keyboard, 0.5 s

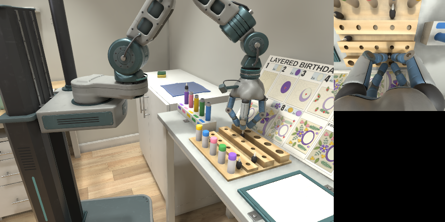R 256 332 683, 0 100 0, 42 0 91, 18, tips 0 -19 158, 19 0 157, 0 19 158, -19 0 157. Base. Camera 406, -1 38 92, 100 3 0

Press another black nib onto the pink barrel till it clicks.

> f21 x18 thumb 0 5 -1 index -5 0 0 middle 0 -5 0 ring 5 0 0
